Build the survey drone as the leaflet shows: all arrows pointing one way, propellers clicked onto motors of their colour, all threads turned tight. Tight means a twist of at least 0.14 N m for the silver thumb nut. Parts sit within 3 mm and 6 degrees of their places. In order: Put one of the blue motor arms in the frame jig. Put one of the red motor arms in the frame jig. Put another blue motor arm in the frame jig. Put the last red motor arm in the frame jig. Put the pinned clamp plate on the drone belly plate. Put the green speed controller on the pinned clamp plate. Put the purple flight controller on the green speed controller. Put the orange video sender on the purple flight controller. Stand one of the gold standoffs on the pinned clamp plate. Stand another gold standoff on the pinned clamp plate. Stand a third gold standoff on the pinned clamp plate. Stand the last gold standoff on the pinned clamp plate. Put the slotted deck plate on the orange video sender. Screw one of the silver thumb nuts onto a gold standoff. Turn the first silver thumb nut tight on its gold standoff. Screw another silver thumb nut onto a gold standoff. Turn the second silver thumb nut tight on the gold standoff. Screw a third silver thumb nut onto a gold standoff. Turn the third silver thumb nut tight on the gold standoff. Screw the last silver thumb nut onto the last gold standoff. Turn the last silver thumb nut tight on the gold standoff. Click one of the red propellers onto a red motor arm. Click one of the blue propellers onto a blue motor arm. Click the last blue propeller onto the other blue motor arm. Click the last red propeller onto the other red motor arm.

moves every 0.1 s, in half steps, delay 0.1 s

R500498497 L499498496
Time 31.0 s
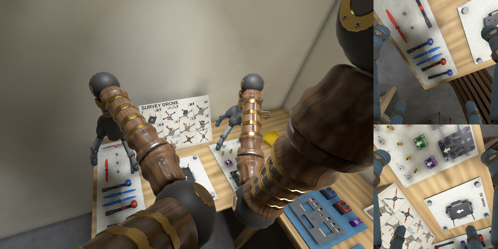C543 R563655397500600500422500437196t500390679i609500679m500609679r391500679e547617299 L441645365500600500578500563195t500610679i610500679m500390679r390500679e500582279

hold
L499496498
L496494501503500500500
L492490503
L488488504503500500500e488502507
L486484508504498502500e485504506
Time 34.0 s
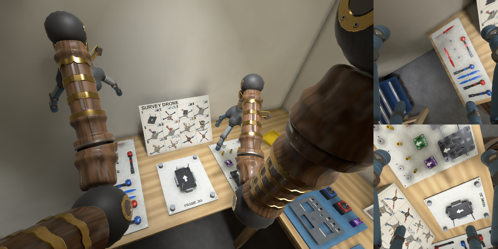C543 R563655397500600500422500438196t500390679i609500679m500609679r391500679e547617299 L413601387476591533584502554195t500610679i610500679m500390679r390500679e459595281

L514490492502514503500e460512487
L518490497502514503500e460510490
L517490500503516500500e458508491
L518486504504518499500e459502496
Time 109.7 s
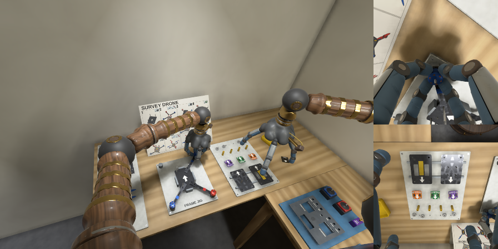C543 R598659381500600500410500544196t500390679i640500663m500609679r360500663e692581336 L522704409500600499599500511021t500520678i521500678m500479678r480500678e449616336

Rr494500495
hold
Lt500487493i486499493m500521488r514500493
Lt500495498i495500498m500508497r505500498
Lt500501500i501500500m500499500r499500500
Lt500501500i501500500m500499500r499500500
Lt500502499i502500499m500499499r498500499
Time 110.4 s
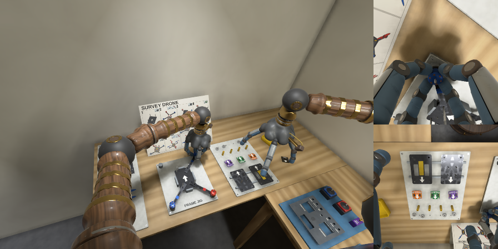C543 R598659381500600500410500544196t500390679i646500657m500609679r354500657e692581336 L522704409500600499599500510025t500522679i523500679m500477679r478500679e449616336

Lt500502499i502500499m500498499r498500499
Lt500506500i506500500m500494500r494500500
Lt500508501i508500501m500491500r490500501
Li506500501m500493501
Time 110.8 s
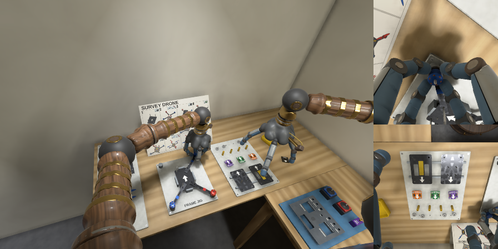C543 R598659381500600500410500544196t500390679i646500657m500609679r354500657e692581336 L522704409500600499599500510035t500527679i528500678m500473679r473500678e449617336

Lr495500500
Rt500503500m500497500 L498494497m500499500r499500500
Rt500509500m500492500 L495482496502502499500
Rt500512500m500488500 L488466497502504499500
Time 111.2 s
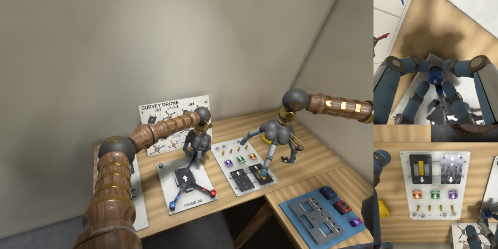C543 R598659381500600500410500544192t500394679i646500657m500606679r354500657e692581336 L521703409500600499600500510042t500531679i531500679m500469679r469500679e448616336

Rt500511500m500489500 L466444498500510500500e474468502
Rt500508500m500489500 L442428499500518500500e456458498
Rt500505500m500489500 L417430499500524500500e440460487
Rt500505500m500489500 L402440499500530500500e436466481
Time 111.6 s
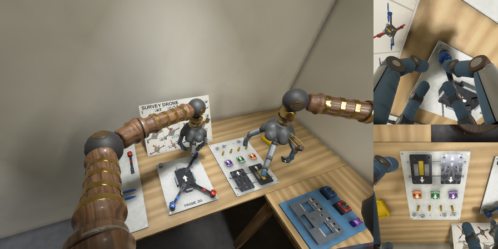C543 R598659381500600500410500544166t500406679i646500657m500592679r354500657e692581336 L510690409500600500600500497042t500531679i531500679m500469679r469500679e437608334

Rt500506500m500489500 L392448499498532501500e436472475
Rt500507500m500489500 L389456498498532501500e440476473
Rt500508500m500491500 L388464501500534500500e440474470
Rt500508500m500496500 L386470501500536500500e444476469
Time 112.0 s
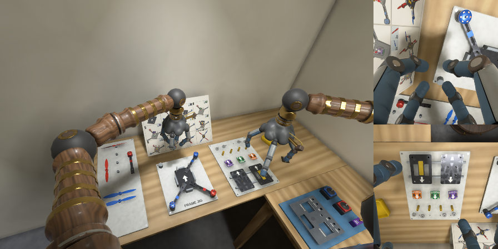C543 R598659381500600500410500544145t500414679i646500657m500579679r354500657e692581336 L486680410500600501596500472042t500531679i531500679m500469679r469500679e421602327

Rt500508500m500497500 L384478499498534501500e450482467
Rt500504500m500500499 L382484499498534501500e453482467
Rt500501500i498500502m500490499r502500502 L382494499500536500500e456492465
Rt500498500i501500500m500499500r500500499 L383504500500536500500e463496468
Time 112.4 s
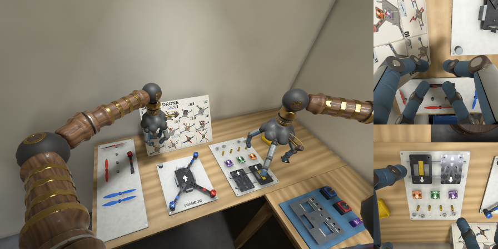C543 R598659381500600500410500544135t500421679i646500658m500575679r354500658e692581336 L460677410500600500585500447042t500531679i531500679m500469679r469500679e409599318

Rt500503499r500500499 L384516499500534500500e470502470
Rr499500499 L389530498500534500500e478508477
Rt500504500i499500500 L402550499501530502500
L416566498501526502500
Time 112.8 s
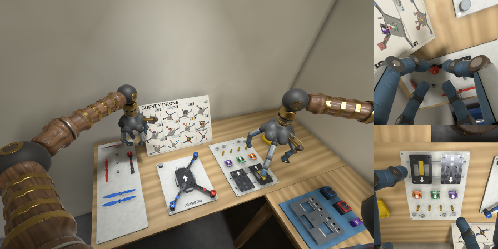C543 R598659381500600500410500544132t500424678i645500658m500575679r354500657e692581336 L436684410501600500569500427042t500531679i531500679m500469679r469500679e403600311

Ri502500498 L443572497501518502500
Ri503500497 L466566498501510502500
Ri503500497 L485548496e512522506
Ri505500496 L493528498501502502500e510512507
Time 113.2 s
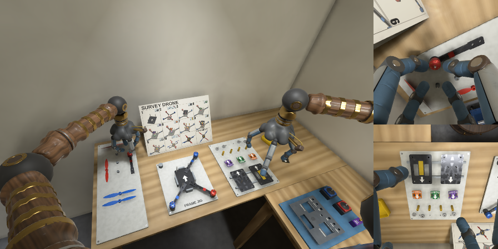C543 R598659381500600500410500544131t500425679i642500661m500575679r354500657e692581336 L427698410501600500561500421042t500531679i531500679m500469679r469500679e403607310

L499512496e509506508
Ri505500496 L500504497
Ri503500497
hold
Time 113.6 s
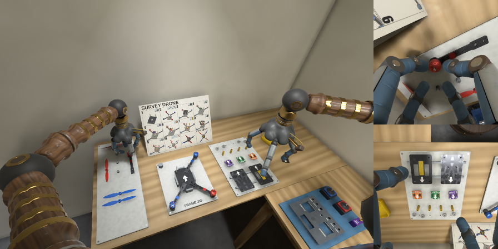C543 R598659381500600500410500544131t500425679i645500658m500575679r354500657e692581336 L426700410500600500561500421042t500531679i531500679m500469679r469500679e404608310

hold
hold
L500498497
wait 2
L499512498
L499528498
